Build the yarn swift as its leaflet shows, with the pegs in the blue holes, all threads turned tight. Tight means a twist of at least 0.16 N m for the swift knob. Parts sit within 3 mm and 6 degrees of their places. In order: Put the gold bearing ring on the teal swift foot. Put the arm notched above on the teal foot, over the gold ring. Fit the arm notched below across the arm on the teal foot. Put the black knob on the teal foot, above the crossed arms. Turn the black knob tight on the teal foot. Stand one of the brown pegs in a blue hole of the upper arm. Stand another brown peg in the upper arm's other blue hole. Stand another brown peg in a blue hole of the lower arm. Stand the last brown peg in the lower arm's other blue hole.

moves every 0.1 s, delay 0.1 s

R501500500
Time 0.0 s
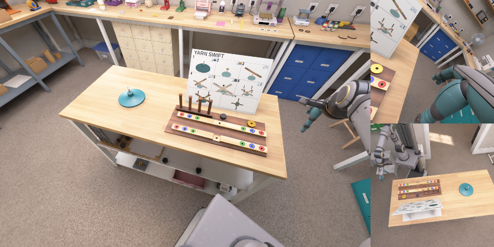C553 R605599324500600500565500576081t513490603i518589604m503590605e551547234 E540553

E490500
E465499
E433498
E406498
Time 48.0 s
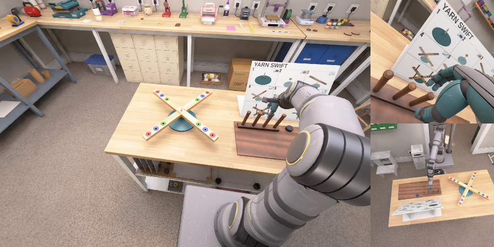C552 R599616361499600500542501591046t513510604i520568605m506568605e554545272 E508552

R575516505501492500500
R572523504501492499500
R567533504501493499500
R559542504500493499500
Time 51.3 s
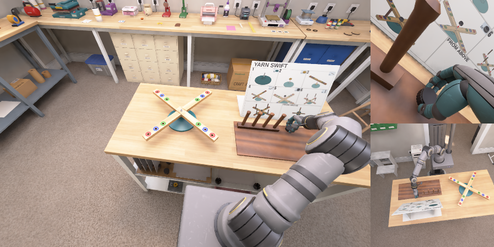C552 R641655364500600500525500597029t513518604i520559605m505559605e587573289 E508552

R499500501
hold
hold
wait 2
R500492500
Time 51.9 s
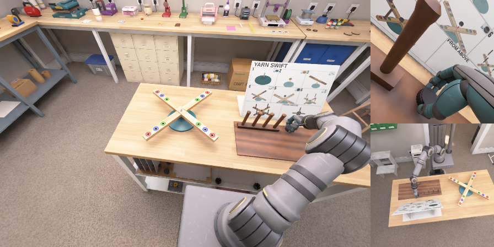C552 R641655364500600500525500597029t513517605i520559605m505559605e587573290 E508552

R500481500
R500464500
R500450500
R500440500
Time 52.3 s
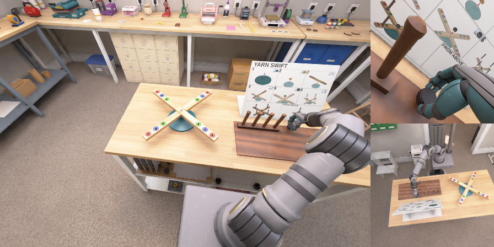C552 R641649364500600500525500597029t513517605i520559606m505559605e586571289 E508552

R499436500
R499436500
R500441500
R500453500
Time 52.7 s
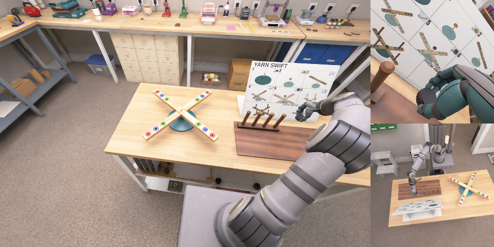C552 R641629364500600500525500597029t513517605i520559606m505559605e581566287 E508552

R500466500
R500480500
R500490500
hold
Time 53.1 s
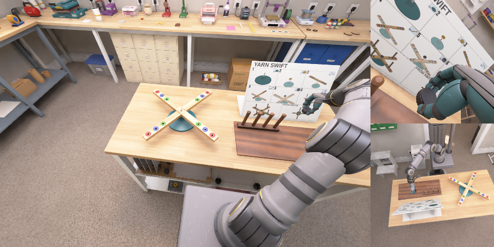C552 R641619364500600500525500597029t513517605i520559606m505559605e579564286 E508552

hold
hold
B500501500
B500508500
B499522500
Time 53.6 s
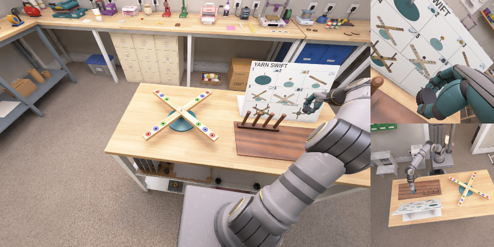C552 R641618364500600500525500597029t513517605i520559606m505559605e579564286 E508552

B499537500
R496498500500500499500 B499548500
B498556500
B498559500
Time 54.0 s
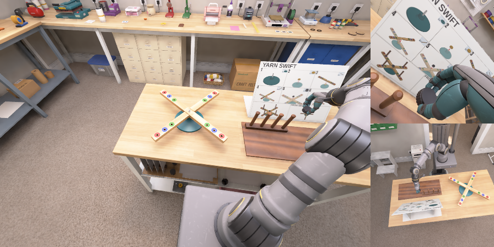C553 R636619363500600500526500597029t513517605i520559606m505559605e574564286 E508552

R499499500 B498556500
B499549501
B499538501
B499525500
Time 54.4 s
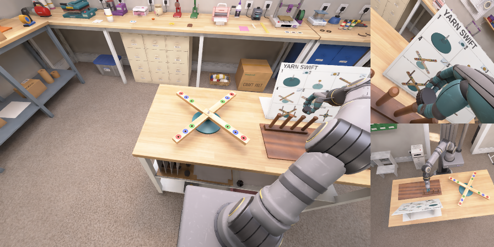C552 R637619361500600500526500596029t513517605i520559606m505559605e575564284 E508552

hold
hold
hold
hold
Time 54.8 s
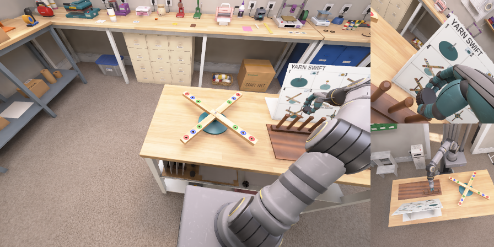C552 R638614363500600500526500597029t513517605i520559606m505559605e576560286 E508552

hold
Rt502514496
hold
hold
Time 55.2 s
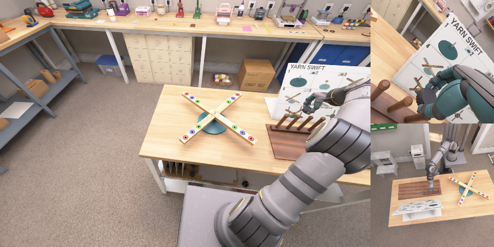C552 R635615359500600500526500596029t513517605i520559606m505559605e572560282 E508552

hold
R490499504500494500500
R480499509500487500500
R470499514500481500500
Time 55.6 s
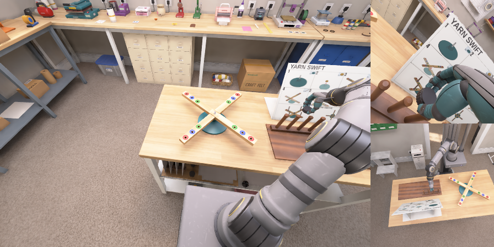C552 R634615360500600500525500597029t513517604i520559606m505559605e572560282 E508552

R464499517500477500500
R461499518500475500500
R459499517500474500500
R459499517500474500500
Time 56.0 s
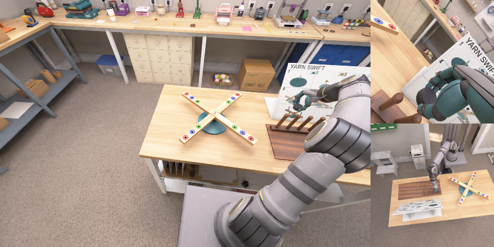C552 R624615364500600500503500600029t513517604i520559606m505559605e571560283 E508552

R458499516500474501500
R458499515500474501500
R457499515500473501500
R457499514500473500500
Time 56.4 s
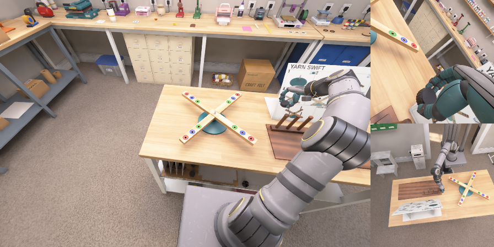C552 R611615369500600500475500597029t513517604i520559606m505559605e571561285 E508552

R457499512500473500500
R457499511500474500500
R456499510500474500500
R456499509500474501500
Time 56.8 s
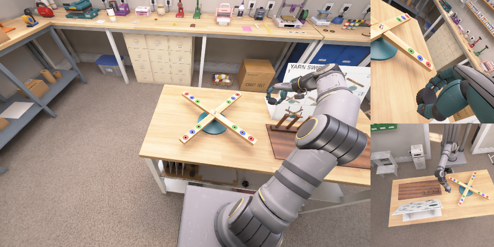C552 R598614374500600500448500586029t513517604i520559606m505559605e570563288 E508552

R456499508500474501500
R456499506500474501500
R456499505500474500500
R456499504500474500500
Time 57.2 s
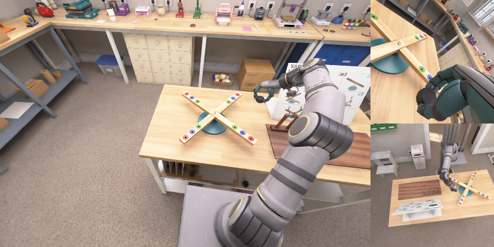C552 R584614376500600500427500568029t513517604i520559606m505559605e569566292 E508552

R455499503501473500500
R455499501500473500500
R455499500500474500500t501513498m500494499
R456499498500474500500
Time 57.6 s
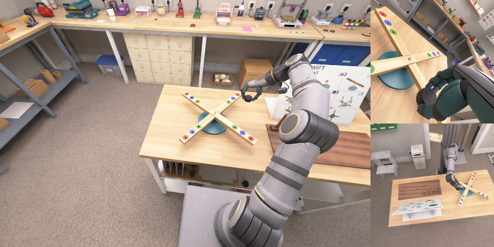C552 R570614377500600500410500544029t513517604i520559606m505559605e566568296 E508552

R456499498500474501500
R456499496500474501500
R456499495500474501500
R455500494500474500500
